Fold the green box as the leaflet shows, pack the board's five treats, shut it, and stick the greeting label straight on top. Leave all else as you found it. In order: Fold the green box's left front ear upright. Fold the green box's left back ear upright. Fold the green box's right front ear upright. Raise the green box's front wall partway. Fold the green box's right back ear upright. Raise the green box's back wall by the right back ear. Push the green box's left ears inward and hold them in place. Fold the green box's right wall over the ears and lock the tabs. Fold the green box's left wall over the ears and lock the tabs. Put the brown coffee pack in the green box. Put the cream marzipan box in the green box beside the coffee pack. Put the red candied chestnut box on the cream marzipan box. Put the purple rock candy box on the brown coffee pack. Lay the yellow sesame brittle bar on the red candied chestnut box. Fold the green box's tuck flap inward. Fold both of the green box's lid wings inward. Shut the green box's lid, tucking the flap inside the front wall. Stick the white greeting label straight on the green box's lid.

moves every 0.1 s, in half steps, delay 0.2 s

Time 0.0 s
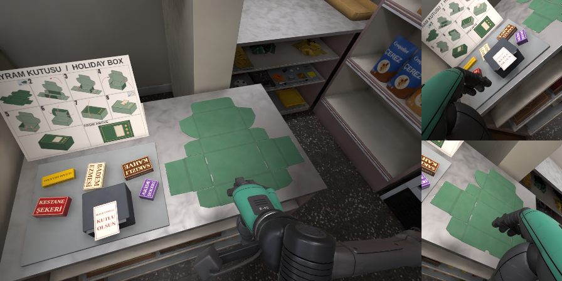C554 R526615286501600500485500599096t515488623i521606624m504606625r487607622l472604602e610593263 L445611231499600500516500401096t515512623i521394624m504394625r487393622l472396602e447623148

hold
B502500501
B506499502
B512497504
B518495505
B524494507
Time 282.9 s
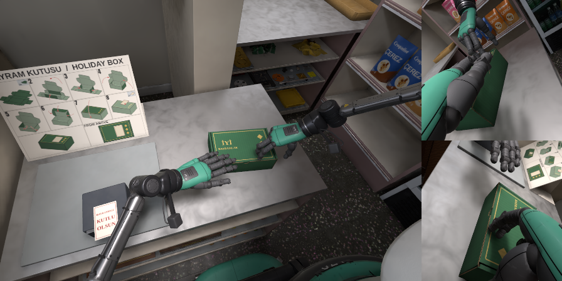C554 R567656350493600496400492496079t515499624i524594625m507592625r491540566l479539559e637546321 L507656323530594518419535453030t556396574i527356596m505346602r483356598l460377585e454623224

R499512502 L407464564498456499500
Rm499503501 L412468574500444500500
R499512502 L415470579500438500500
Ri498500500m499504501 L420470576500442500500
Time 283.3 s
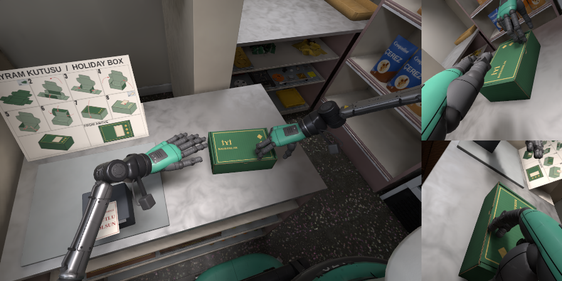C554 R567657350491600496401491496080t515499624i525594625m507593625r491540566l479539559e639549322 L485646335524594524435534432030t556396574i527356596m505346602r483356598l460377585e449618227

L449480551500462500500
Rm499504501 L480494521
Rm499505501 L498502506501496503500
hold
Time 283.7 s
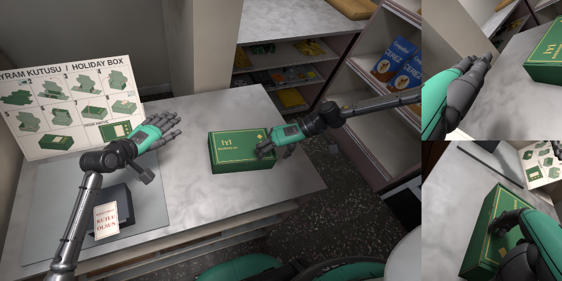C554 R567657350490599497401490496080t515499624i523595625m507593624r491540566l479539559e639550322 L473642345517594530456534417030t556396574i527356596m505346602r483356598l460377585e449617230

Ri501500500m498505502
Rm498506502
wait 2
Rm498507502 L501504504
hold
L499502504
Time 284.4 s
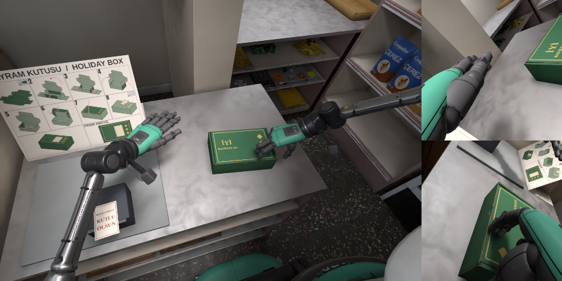C554 R567657350490599497401490496080t515499624i524594625m507593625r491540566l479539559e639550322 L473642345516594530456534417030t556396574i527356596m505346602r483356598l460377585e449617230

Rm497508502
hold
Lt503502501i499502502m499501502
Rm498508501 Lt519519512i496510511m499518514r500508508l500501502
Rm498508501 Lt522547530i492523520m499572522r502545522l502518514
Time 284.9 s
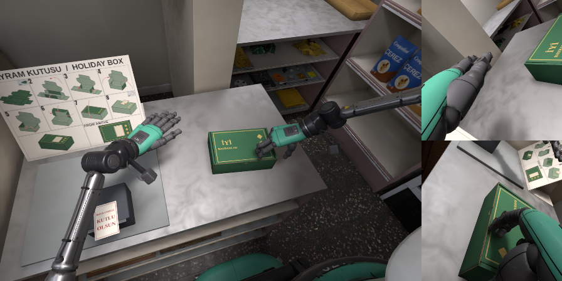C554 R567657350490599497401490495080t515499624i524594625m506593626r491540566l479539559e639549322 L474642346516594530456534417030t556396574i527356597m505346602r483356598l460377585e449617230

Lt500575544i490531522m501602490r505589506l511561515
Lt457590540i493523514m502585460r507590466l517580486
Lt445572522i496517508m503540456r506557450l514560462
Rm499507501 Lt457539506l511524464
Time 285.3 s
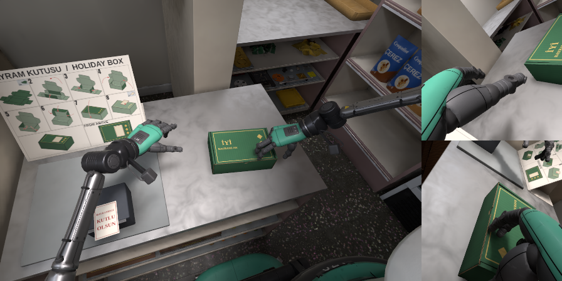C554 R567657350490599497401490495081t515499624i524594625m506595625r491540566l479539559e639550322 L474642346516594530456534417029t572453611i517383618m504436613r486425616l467418604e449617230

Lt481520497m500502493l505503483
Lt489508498m500500495r500500494l502500494
L498500499t494500500i500506502m500500496l501500495
R500504500499500496500m499505501 L484492467501494498500t496491501i500514502
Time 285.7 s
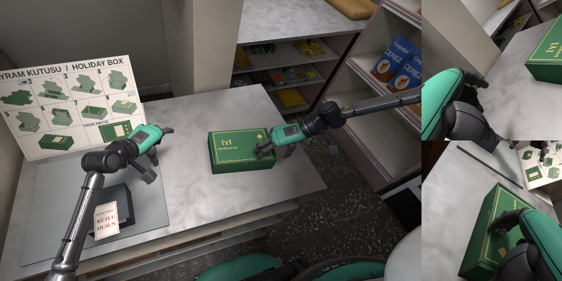C554 R567657350490599497401490496081t515499624i524594625m506596625r491540566l479539559e639550322 L473642346516594530456534417069t521509624i515394623m506457578r490460570l478462563e449617230

R500496500500500500500m500505501 L467480428503486499500t499486501i500518502m500500499
R498488499e512498496 L460476411503484499500t499488500e465422391
R499480497m501499500 L470478418503486499500t499491500i500511500e475420405
R503478499m501495499 L475480428503488499500t500490500i500511500e500460418
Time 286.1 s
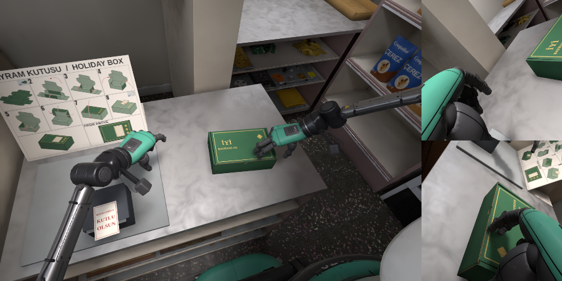C554 R567656351489599497401489495083t515499624i524594625m505600626r491540566l479539559e640549321 L469640337514593533462536415052t516500625i515410626m506457575r490460567l479461559e446613221

R514474503m500494499 L474480422503486497500t500488500i500511500e541524410
R528466505m500496499 L462482407506482496500i500511500e575560394
R539458504e537480472 L451486393509480497500t500491500i500506500
R544460506500502500500 L447492387511478499500t500491500i500506500
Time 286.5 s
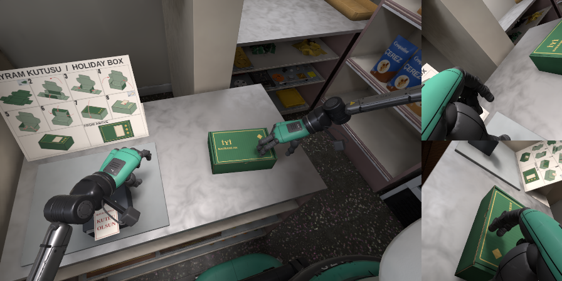C554 R569650351490599497401490496081t515499624i524594625m506595625r491540566l479539559e643546318 L462635318512592538473540412030t515486625i515425626m506457575r490460567l479461559e451609196

R546470520498504499500 L448500386511478497500t500491500i500505500
R541480535494508500500 L447506387513478498500t500496499i500509499m500500499r500500499
R537492546492510499500 L446516391520480498500i500502500m500500499
R535498552492512497500 L444524395524480497500t500499500m500499500
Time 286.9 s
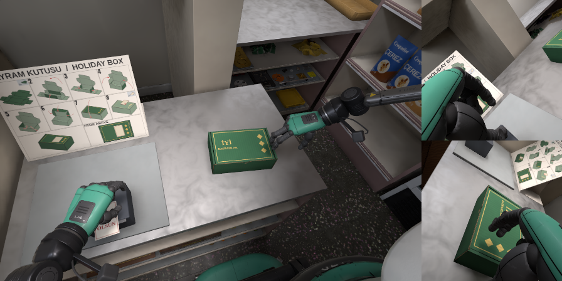C554 R578644355490599496401490499080t515499624i524594625m506594625r491540566l479539559e649543314 L452634296507588548487548413017t515476625i515432626m506457574r490460566l479461559e475618177

R535500552492514497500 L444530395527478496500t500498500m500500501
R533500551492514499500 L444534395528478497500e609524496
R525500538494510500500 L460526423522484499500e570512500
L481516462
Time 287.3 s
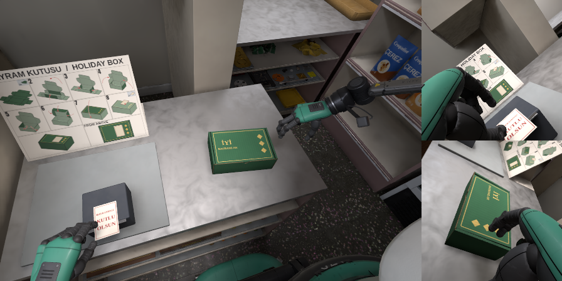C554 R585643365490599491401491509080t515499624i524594625m506594625r491540566l479539559e649545315 L441639275500577564499564423016t515475624i515432626m506456574r490460566l479461559e501625172

hold
hold
R500500500 L500500500
hold
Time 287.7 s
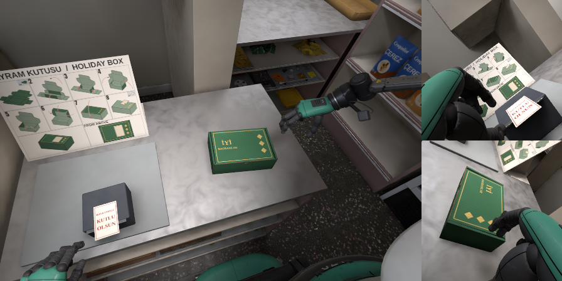C554 R587643367490599490401491511080t515499624i524594625m506594625r491540566l479539559e648546316 L439641270498574567502567426016t515475624i515432626m506457575r490460566l479461559e505626172

hold
L501496498
hold
hold
hold
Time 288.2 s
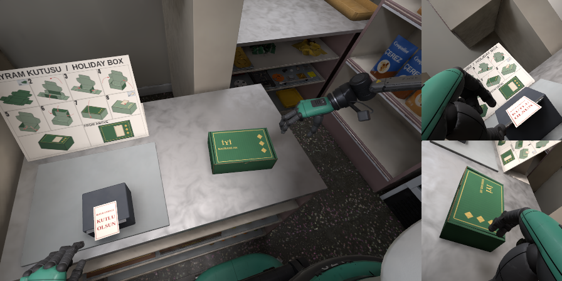C554 R587643367490599490401491511080t515499624i524594625m506594625r491540566l479539559e648546316 L439640270498575567502567425016t515475624i515432626m506457575r490460566l479461559e504625172

Rt502501500i500501500
Rt523514501i500510498m500506501r499500502
Rt550540492i502528489m500524498r499503524l500499510
Rt555565474i502538480m499538492r495536552l495512534
Rt530579457i502537475m498544483r493589539l486551543
Rt495569457i501521483m498535480r493596510l480580517
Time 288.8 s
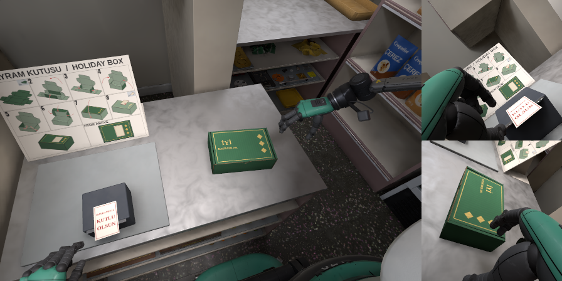C554 R587643367490599490401491511077t539512625i524606623m506603626r490539572l479539561e648546316 L439640270498575567502567425016t515475624i515432626m506457575r490460566l479461559e505625172

Rt483542472i501510490m499516488r497565485
Rt483519488m500508492r500522486l495533485
Rt491506498i500502498m500503496r500509491l501508493
Rr500507493l500506494 L506508500506494500500
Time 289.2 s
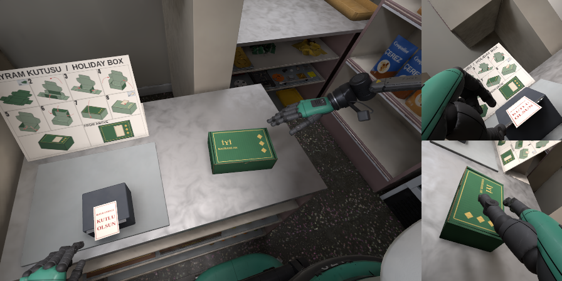C554 R587643367490599490401491511033t565598577i526641599m504650606r482635607l460611596e648546316 L439640270498575567502567425016t515475624i515432626m506457575r490460566l479461559e505625172

L528534499524478504500e597528532
Rr500502498 L547558503540462507500e649532554
Rt501500499 L552566515544456508500e648526568
Rt500500499 L539556528535464508500e602518566
